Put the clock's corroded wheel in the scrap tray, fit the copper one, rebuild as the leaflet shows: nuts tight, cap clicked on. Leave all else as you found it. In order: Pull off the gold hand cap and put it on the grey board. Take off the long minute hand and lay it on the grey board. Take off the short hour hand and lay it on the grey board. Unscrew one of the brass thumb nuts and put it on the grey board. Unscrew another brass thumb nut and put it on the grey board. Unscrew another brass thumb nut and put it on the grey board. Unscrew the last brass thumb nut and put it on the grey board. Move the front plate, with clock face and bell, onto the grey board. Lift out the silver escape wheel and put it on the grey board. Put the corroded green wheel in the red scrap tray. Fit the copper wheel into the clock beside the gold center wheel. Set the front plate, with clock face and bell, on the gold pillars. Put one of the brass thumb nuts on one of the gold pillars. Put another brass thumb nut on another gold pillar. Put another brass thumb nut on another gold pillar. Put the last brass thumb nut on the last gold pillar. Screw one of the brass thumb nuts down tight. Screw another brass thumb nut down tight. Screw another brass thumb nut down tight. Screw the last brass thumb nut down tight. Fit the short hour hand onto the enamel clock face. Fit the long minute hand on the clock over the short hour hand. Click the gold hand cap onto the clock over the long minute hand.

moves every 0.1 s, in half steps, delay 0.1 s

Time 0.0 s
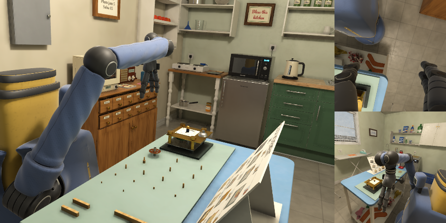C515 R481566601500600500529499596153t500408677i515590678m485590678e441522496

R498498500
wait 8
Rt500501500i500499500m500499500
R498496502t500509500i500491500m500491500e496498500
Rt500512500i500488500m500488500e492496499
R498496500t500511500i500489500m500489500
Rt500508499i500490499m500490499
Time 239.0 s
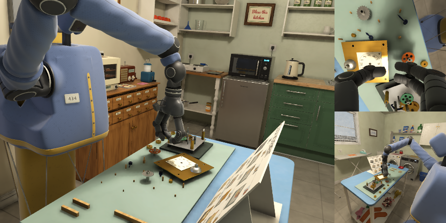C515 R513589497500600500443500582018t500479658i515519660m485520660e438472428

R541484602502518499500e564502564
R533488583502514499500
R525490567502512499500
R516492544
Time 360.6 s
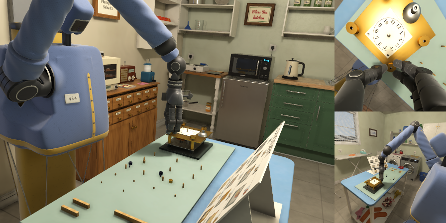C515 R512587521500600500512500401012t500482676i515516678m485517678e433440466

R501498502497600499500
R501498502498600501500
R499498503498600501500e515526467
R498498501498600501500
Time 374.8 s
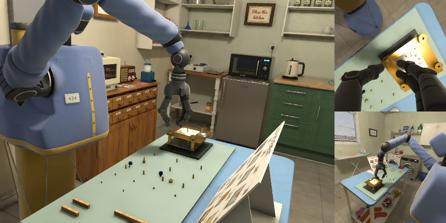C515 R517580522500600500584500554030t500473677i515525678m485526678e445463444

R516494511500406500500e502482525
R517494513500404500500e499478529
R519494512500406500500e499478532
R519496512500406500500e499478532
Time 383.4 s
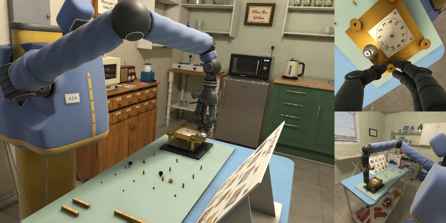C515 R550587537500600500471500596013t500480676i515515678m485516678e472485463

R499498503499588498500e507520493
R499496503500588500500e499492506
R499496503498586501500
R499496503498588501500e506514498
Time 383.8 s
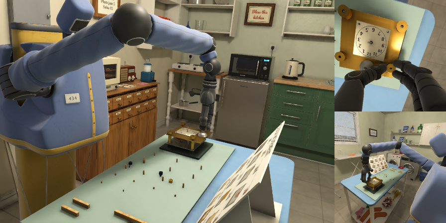C515 R550587537500600500536500593013t500480676i515515678m485516677e473488461

R499498503500588500500e498498501
R499498503499588498500i500495498e497492502
R499496503499586498500t500503499i500498499m500498499
R499498503500586500500t500499500i500501500m500501500e502504499
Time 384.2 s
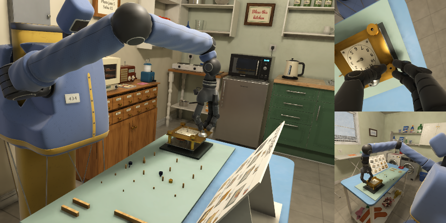C515 R550587538500600500586500551013t500480676i515515677m485515677e473488462

R499498503500576500500t500498500i500502500m500502500e495484508
R499494503t500497500i500503500m500503500e492478510
R498492501500498500500t500497500i500504500m500504500e489470512
R498494501500456500500t500497500m500504500e483458518
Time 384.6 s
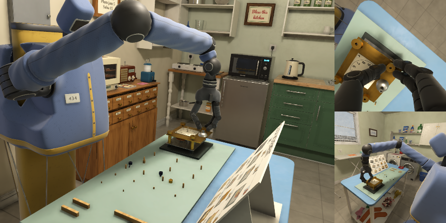C515 R550587538500600500599500513018t500477676i515517678m485518677e472486462

R498492501500426500500t500499500i500506500m500505500
R498496501500412500500e486468516
R500498500502404499500
R500498500502402499500t500500501m500502501e487468520
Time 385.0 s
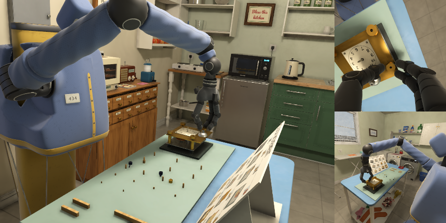C515 R550586537500600500571500570025t500475676i515523678m485523677e468475467

R498498501500400500500
R499496503500400500500t500499500
R501496502500408500500
R500498500501414502500
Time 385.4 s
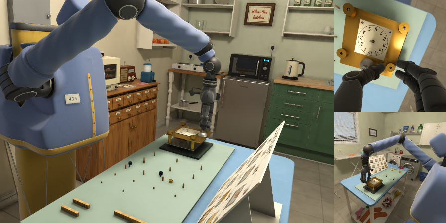C515 R550586537500600500506500600027t500475676i515523678m485524678e465468472

R500498500501410502500
R501498502502402499500
R500498504502398499500
R499498503500396500500e486466535
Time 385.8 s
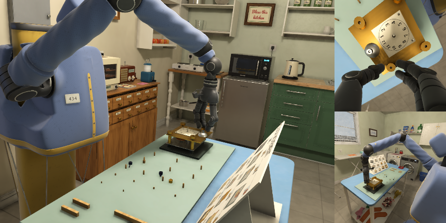C515 R551586537500600500447500585027t500474676i515523678m485524678e463464476

R499498503500394500500
R499498503502394499500e482466539
R498498504502394499500
R499496503502392499500
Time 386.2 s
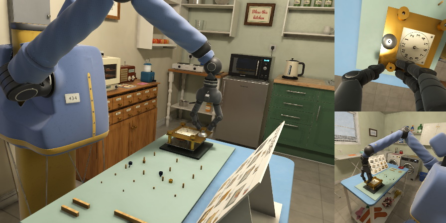C515 R551586538500600500401500511027t500474676i515524678m485524678e458454487

R499496503503390501500e484472546
R499498503502392499500
R497498502502398499500
R497498502500408500500
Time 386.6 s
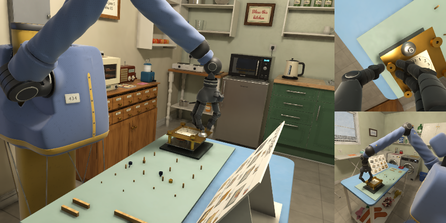C515 R551586538500600500418500443027t500474676i515524678m485524678e455449495

R498498501500416500500e499496510
R498496501502416499500e504504491
R498500501503416501500e504506488
R497498502500418500500e504504495
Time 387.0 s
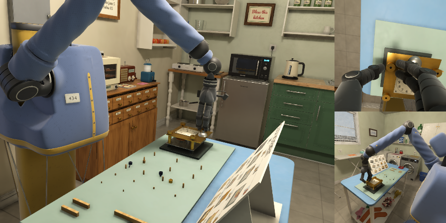C515 R551586538500600500470500405027t500474676i515524678m485524678e453447499

R497496502500416500500e502502499
R498496501500416500500e502504496
R498498501502416499500e501502502
R498500501502416499500e503504498
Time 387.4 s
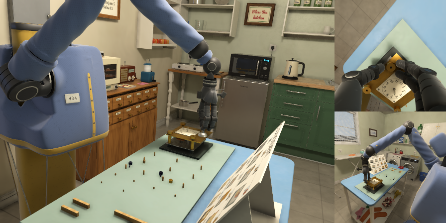C515 R550586538500600500539500408027t500474676i515524678m485524678e453447499

R497500502500418500500t500504501i500496501m500495500e504504500
R497502499500416500500e506506498
R497502499500416500500t500505500i500496500m500495500e506504498
R497502499500436500500t500506500i500494500m500494500e507508493
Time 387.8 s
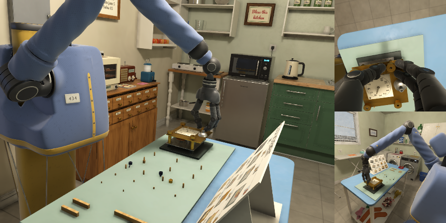C515 R550587538500600500586500449020t500478677i515520678m485520678e453447499

R498500501500470500500t500506500i500494500m500495500
Rt500501500m500494500
Rt500503499i500499499m500498499
Rt500506497i500497498m500497498
Rt500510496i500495497m500495497
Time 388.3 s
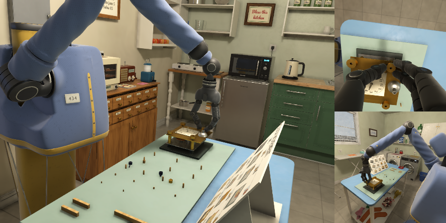C515 R550587538500600500592500461015t500480677i515517678m485517678e453447498

Ri500494498m500494498
hold
hold
R498498501500544500500
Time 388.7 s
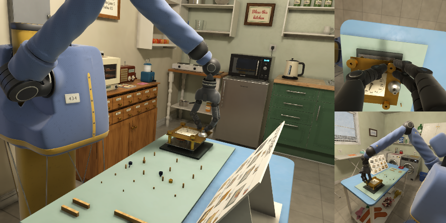C515 R550587538500600500592500461013t500481677i515517678m485516678e453447498

R498498501500590500500
R501498502500610500500
R501496502498612501500
R501496502498610501500
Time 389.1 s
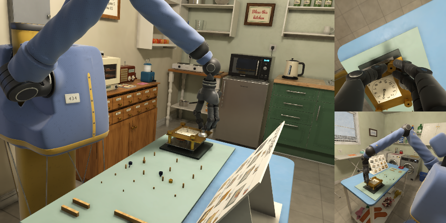C515 R550587538500600501550501413013t500481677i515516678m485516678e456451490

R501498502497608499500
R500496500497606499500
R500496500497606499500
R500498500498606501500
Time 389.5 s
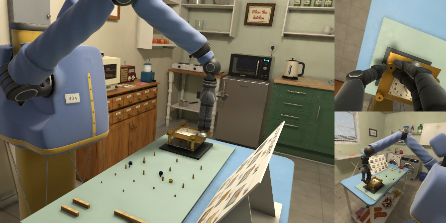C515 R550587538500600500471500404013t500481677i515516678m485515678e460459481

R500496500500606500500
R500496500497606499500
R497496499497604499500e519536478
R497496499498602501500
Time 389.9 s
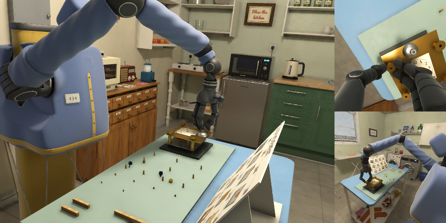C515 R551587538500600500412500453013t500481677i515516678m485516678e465468473

R499496498500600500500
R499496498498600501500
R497496499498600501500e516534485
R498498501498600501500
